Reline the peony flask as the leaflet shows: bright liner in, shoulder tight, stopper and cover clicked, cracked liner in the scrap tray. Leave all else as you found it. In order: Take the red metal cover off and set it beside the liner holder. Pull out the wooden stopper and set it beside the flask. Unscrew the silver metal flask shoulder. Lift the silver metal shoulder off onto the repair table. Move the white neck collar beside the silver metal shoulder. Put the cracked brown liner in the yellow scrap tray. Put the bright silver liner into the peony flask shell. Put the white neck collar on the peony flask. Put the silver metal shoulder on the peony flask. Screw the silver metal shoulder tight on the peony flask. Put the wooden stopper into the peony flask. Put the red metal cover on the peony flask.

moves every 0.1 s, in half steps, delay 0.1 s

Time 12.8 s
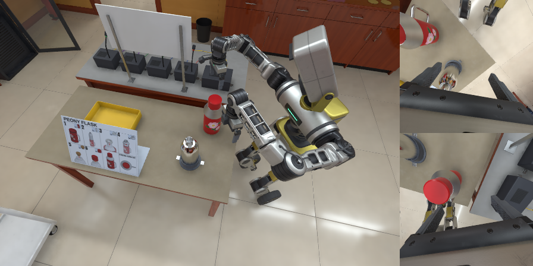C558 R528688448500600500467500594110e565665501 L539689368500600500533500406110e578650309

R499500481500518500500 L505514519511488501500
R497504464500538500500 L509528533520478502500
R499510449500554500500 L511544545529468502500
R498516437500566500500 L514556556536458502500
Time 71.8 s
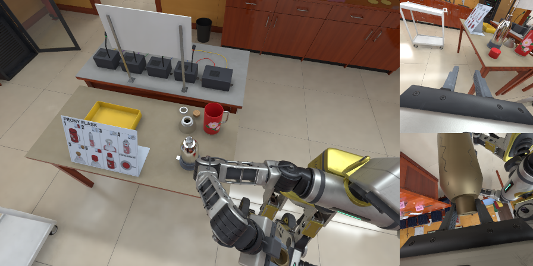C558 R554647245568567470541500591041e511662310 L571737250419534548551500586036e689715209

L499500502 B569495415
B570494415
B570494414
B570494413
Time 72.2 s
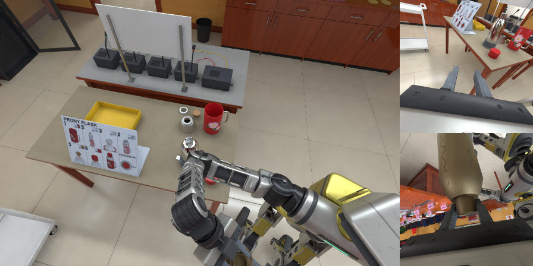C558 R528647242558567454563500578041e503662316 L546737243433534567571500571036e650715174

B571494413
B571495413
B571495413
R501498503 B571494413
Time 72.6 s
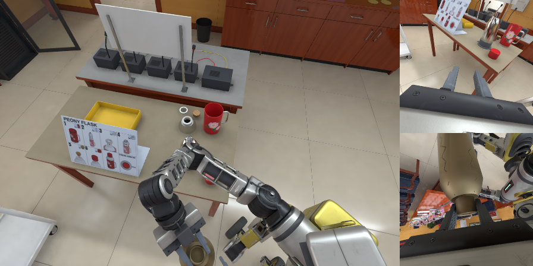C558 R502647246544567440581500559041e497662324 L519737242453534582587500550036e602715148

B571494414
B570495414
B569495415
B568495417
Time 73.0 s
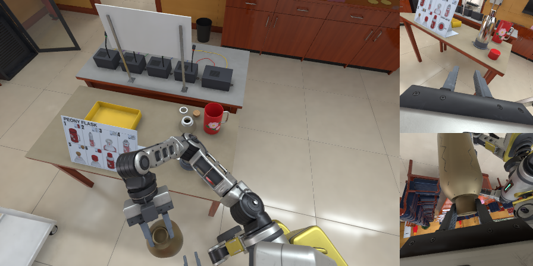C558 R478647257527567431593500536041e494662333 L494737249476534591597500525036e549715136

B566495419
B565495420
B564495422
B562496424
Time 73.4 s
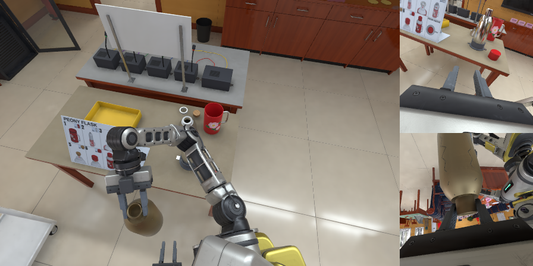C558 R459647273509567426599500512041e493662343 L472737260499534594600500501036e498715138

B559496427
B557496429
B556496432
B553497435
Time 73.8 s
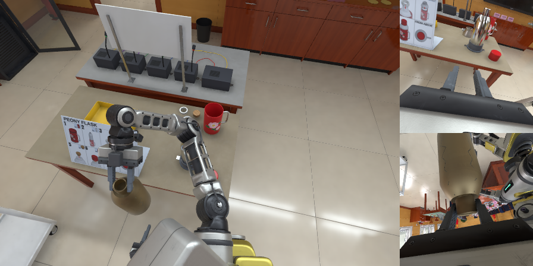C558 R445647290492567426599500490041e494662351 L456737275520534592598500479036e453715151

B550498439
R501498498 B548498442
B545498445
B542498449
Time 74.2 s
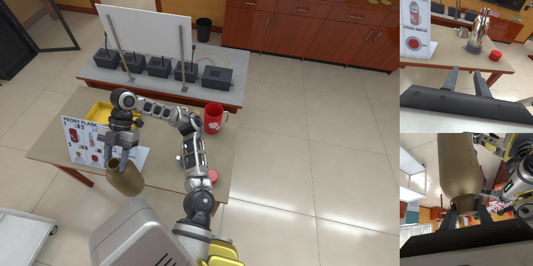C558 R437647306479567429596500472041e496662358 L444737290536534587592500461036e418715168

B538498453
B535498456
L498500499 B532499460
B529499465
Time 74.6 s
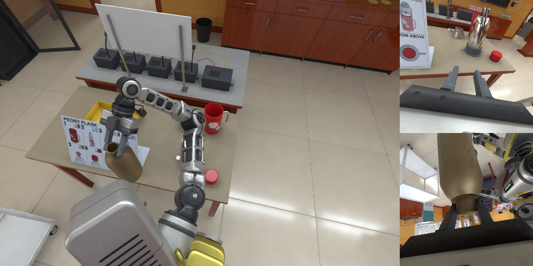C558 R433647320469567432591500459041e499662363 L438737303548534581586500449036e394715187

B525499470
B522500474
B518500478
B514500482
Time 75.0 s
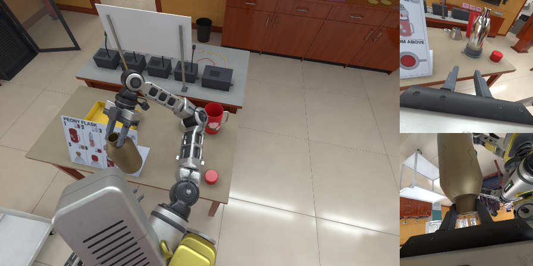C558 R431647329464567435587500451041e500662366 L435738311555534576581500442036e380715200

R500498500 B511500487
B507500492
B503500496
R501498498
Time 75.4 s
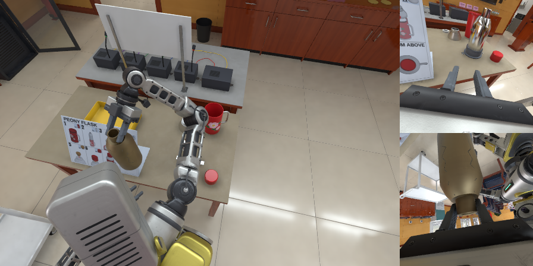C558 R430647332461567437585500448041e501662367 L433738314558534574579500439036e374715207

hold
hold
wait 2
B502500500
B512500498
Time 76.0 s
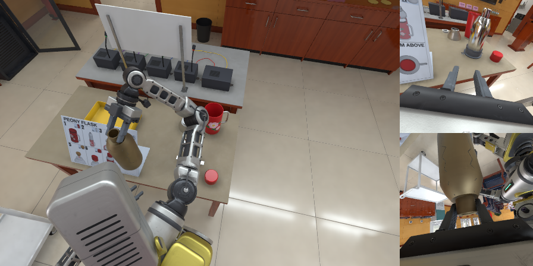C558 R431647332461567437585500448041e501662367 L434737314558534574579500439036e374715207

B528500496
B543500495
B553500494
B556499493
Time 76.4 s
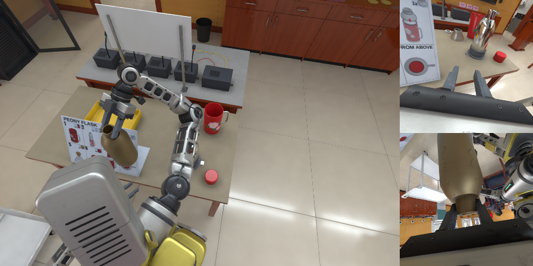C558 R423647337461567437585500447041e494662372 L425737320558534574578500438036e365715213

B553499493
B544500494
B531500496
B515500498
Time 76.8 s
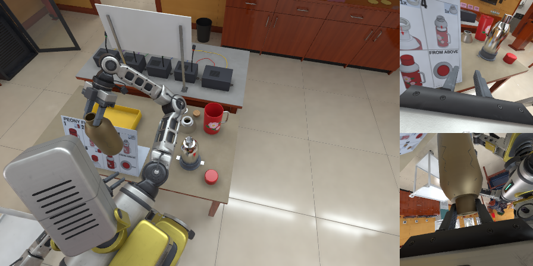C558 R404647350460567438584500445041e476662383 L407738332560534573577500436036e344715227

hold
hold
hold
hold
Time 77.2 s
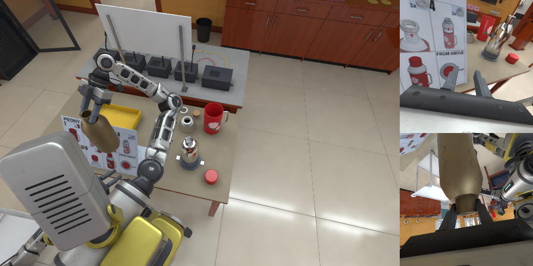C558 R402647352459567438584500445041e474662385 L404737334560534572577500436036e341715229

hold
hold
R499494511503498504500
R495486525507496508500
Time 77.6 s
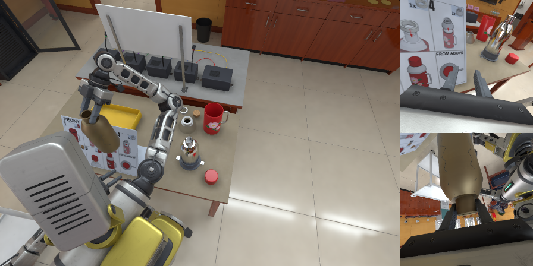C558 R402647352459567438584500445041e474662384 L404737334560534572577500436036e341715229

R492478548513490514500
R489472569519486520500
R484474590525482525500
R479482603528480527500
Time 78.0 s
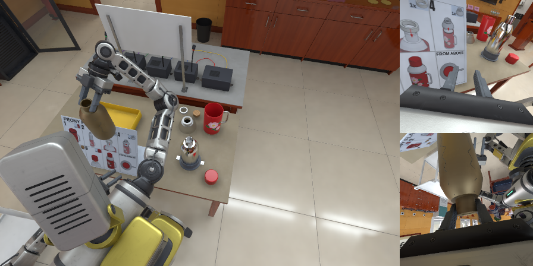C558 R400642364456569443587516453041e469660385 L404737334560534572577500436036e341715229

R479496607530480528500
R481512608531478527500
R482528607532478525500e481494496
R480542601533478523500e485494498
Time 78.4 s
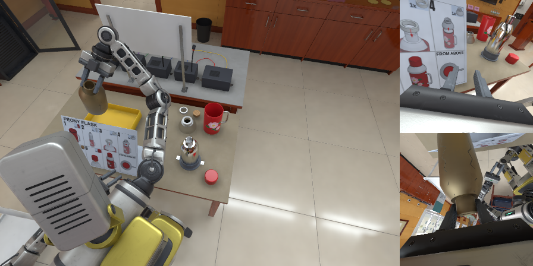C558 R395643388450572451587543474041e461657385 L404737334560534572577500436036e341715229

R482556593535478524500
R483568587536478522500
R487578580534478521500
R489584574537478521500
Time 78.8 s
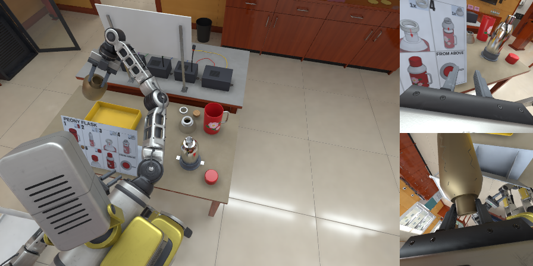C558 R391656407445574461580560500041e459659385 L404738334560534572577500436036e341715229

R491590566538478519500
R490592559538476519500
R491596552539476517500
R492598546539478517500
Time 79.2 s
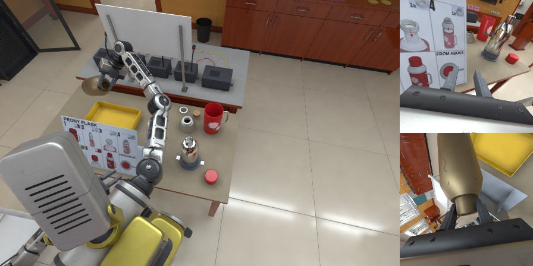C558 R389676421440575470568567531041e461666386 L404738334560534572577500436036e341715229

R494600540540478515500
R494600536538476514500e529532498
R495602529539476513500e529526498
R496604528540478511500
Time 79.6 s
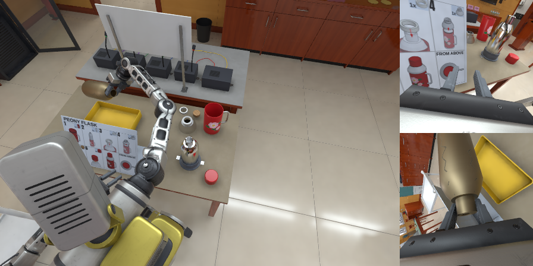C558 R387698429437575481553560559041e466675387 L404738334560534572577500436036e341715229

R497604521540478511500
R496602519540478511500
R498600515541478509500
R499596511539480508500
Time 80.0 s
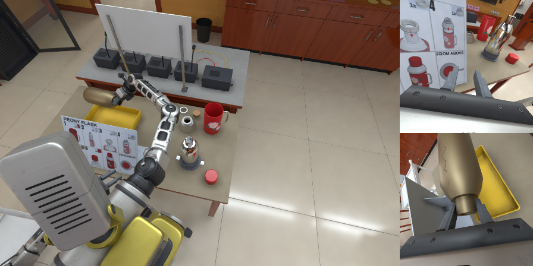C558 R386722434434574492538543582041e471681386 L404737334560534572577500436036e341715229

R501582507533482507500
R500564504525486505500
R500542504519492504500
R499524502511494504500
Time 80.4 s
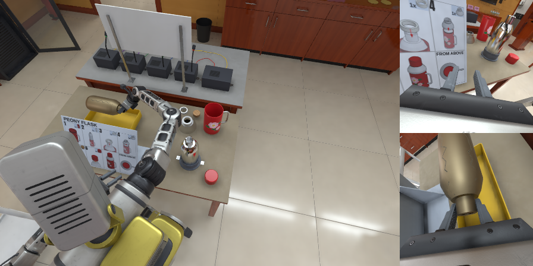C558 R386739436432574500526524594041e473687384 L404737334560534572577500436036e341715229

R500508500
hold
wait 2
R500496500503500504500
R500502500
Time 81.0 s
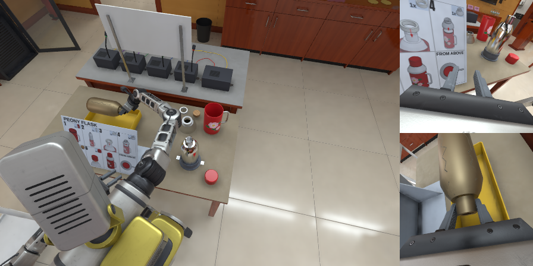C558 R386741436432573501524521595041e473688384 L404737334560534572577500436036e341715229

R500512500
R498526499500500504500
R498546499502500505500
R500556500
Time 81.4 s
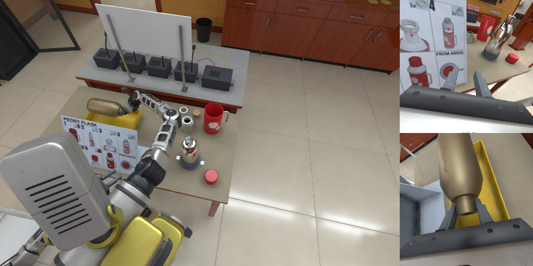C558 R386744436432573501524521595041e473690384 L404737334560534572577500436036e341715229

R500558500e481520501
R498550499e482518499
R499540502
R502530501
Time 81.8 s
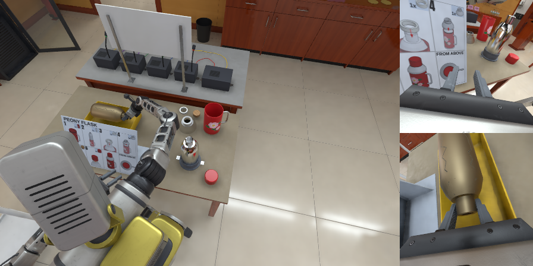C558 R386757436431572501524521595041e469694383 L404737334560534572577500436036e341715229

R500516500
R500508500500500500523
R498502499
hold
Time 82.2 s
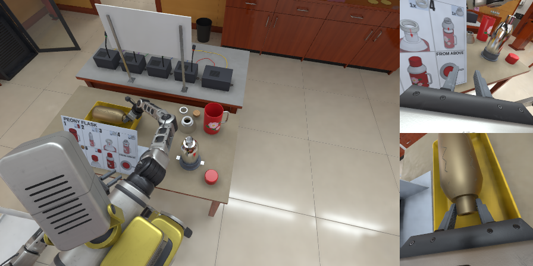C558 R386761436431572502524520595059e467697383 L404737334560534572577500436036e341715229

hold
hold
hold
hold
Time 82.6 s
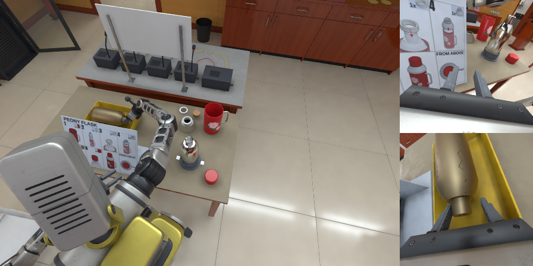C558 R386762436431572502524521595064e467697383 L404737334560534572577500436036e341715229

hold
hold
hold
hold
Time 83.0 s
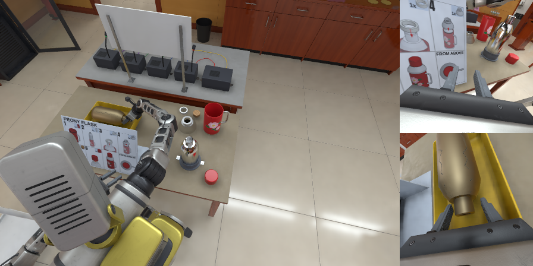C558 R386762436431572501524521595064e467697383 L404737334560534572577500436036e341715229

hold
hold
hold
R503488502
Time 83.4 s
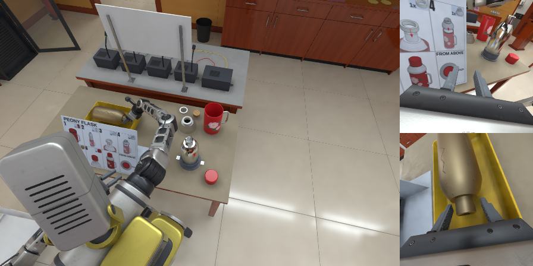C558 R386762436431572501524521595064e467697383 L404737334560534572577500436036e341715229

R507472504
R513448510
R518432512
R519430511
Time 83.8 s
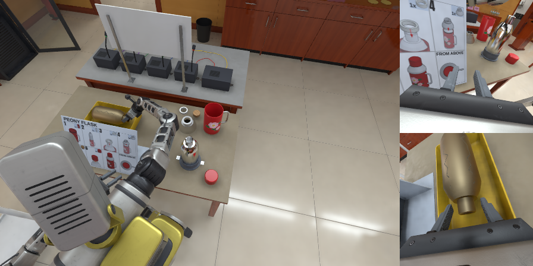C558 R387756437431572502524520595064e470694383 L404737334560534572577500436036e341715229

R515436506
R508438498506494494500
R505434487511486485506
R503418474513482480500
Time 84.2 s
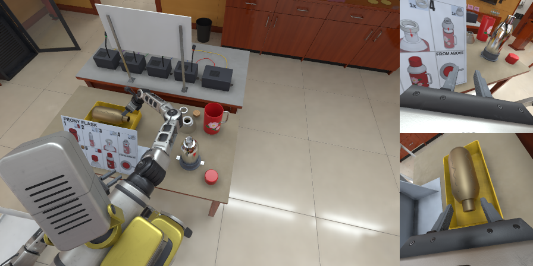C558 R391741438432574502523518596064e475688384 L404737334560534572577500436036e341715229

R503406465517478478500
R503402458517476478500
R501404453515474477500
R499408444514474476500
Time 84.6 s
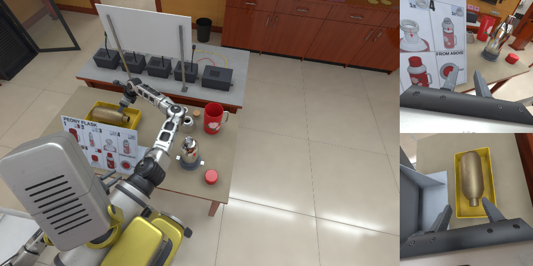C558 R391722431444583502509504600070e478680384 L404737334560534572577500436036e341715229

R498410437514472476500e480474507
R498420426512472475500
R499430415509472475500
R499448403509470475500
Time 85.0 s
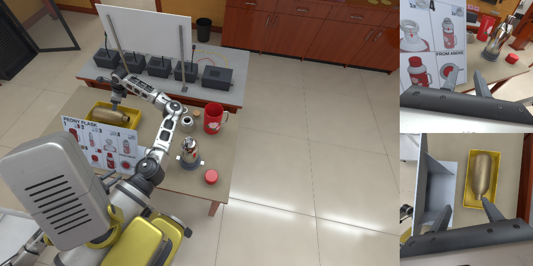C558 R392703417460592502489493599070e474675385 L404737334560534572577500436036e341715229

R500464394507470474500
R501480388505468475500
R502492386504468477500
R503500387502470476500e462490502
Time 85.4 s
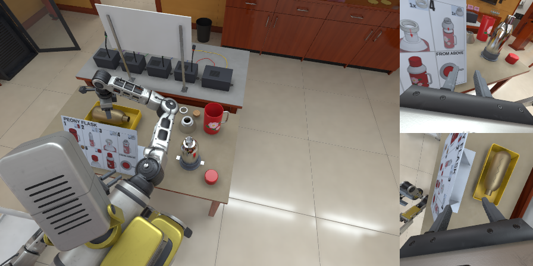C558 R392694396477597502467491594070e468673386 L404737334560534572577500436036e341715229

R506504391502470476500e462482502
R505506404500474479500e463478500
R504504424498478483500e469472499
R502504446498484487500e480474498
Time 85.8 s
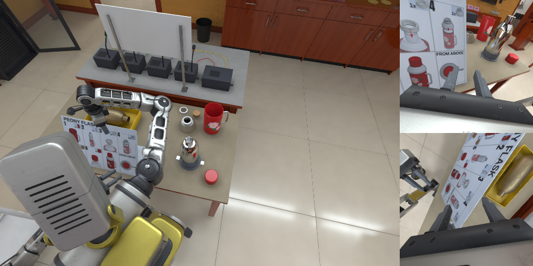C558 R393694373493600502447495585070e461669387 L404737334560534572577500436036e341715229

R502502467497492494500
R502500485497496496500
hold
hold
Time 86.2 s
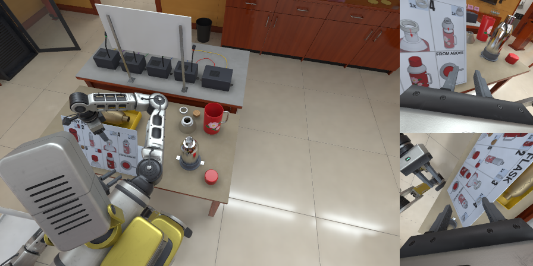C558 R394694366500600501440499580070e458666386 L404737334560534572577500436036e341715229

hold
B499500500
B492500503
B479500507
B465500512
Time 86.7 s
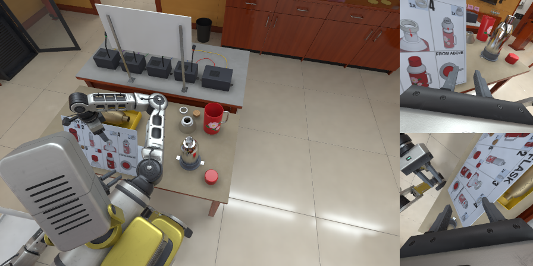C558 R394695365500600500440500580070e458666386 L405738334560534573577500436036e342715228

B454499517
B445499520
B440499522
R501500498 B439499522
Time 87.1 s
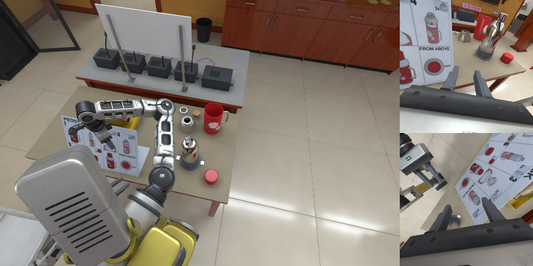C558 R405695353500600500436500577070e468666377 L418738323556534575580500440036e360715214

B442499521
B449499518
B459499515
B472499511
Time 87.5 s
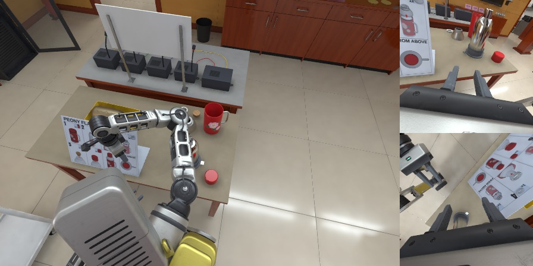C558 R422694338500600500432499573070e483666366 L436737308552534579584500445036e385715197

B486500505
B496500502
B497500504
B493500509
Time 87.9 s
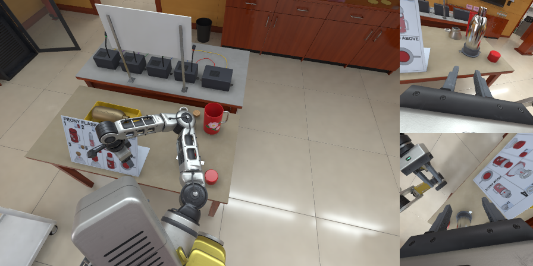C558 R427695334500600500430499571070e487666363 L442737304550534580585500447036e393715192

R503498499 B488500515
B484500519
B480500524
B477499528
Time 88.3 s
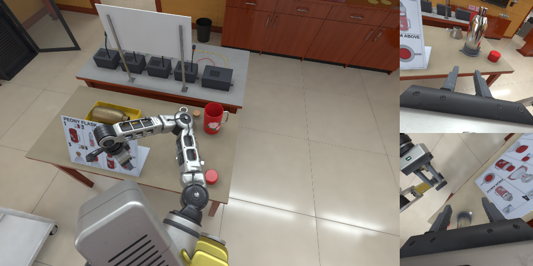C558 R427695330500600500427500569070e486666361 L443737301547534582587500450036e399715186

B473499532
R498500499 L500500500 B470499537
B466499541
B463499545
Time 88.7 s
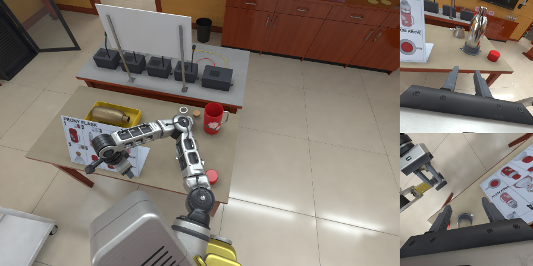C558 R429695319500600500421500561070e485666357 L447737292539534586591500459036e414715174

L500500500 B460498549
B457498553
B454497557
B451497560
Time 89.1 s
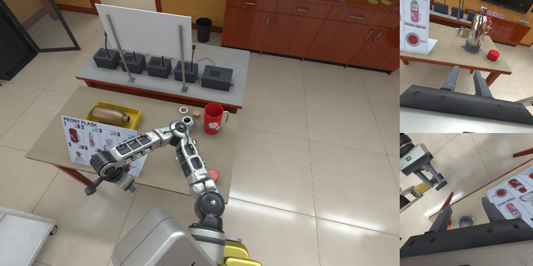C558 R433695304500600500413500549070e483666349 L455737280526534591596500473036e440715158

B448497564
L500500500 B445497567
B443496570
B441496572
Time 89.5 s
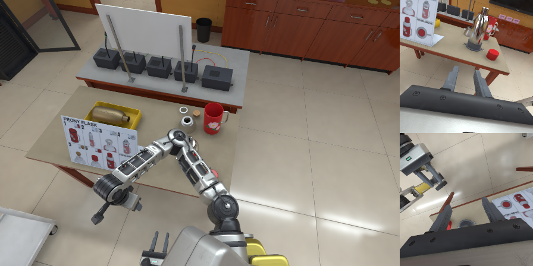C558 R442695285500600500405500531070e482666339 L469737265508534594600500492036e477715143

R500500500 B440496575
B438496577
B435495579
B433495581
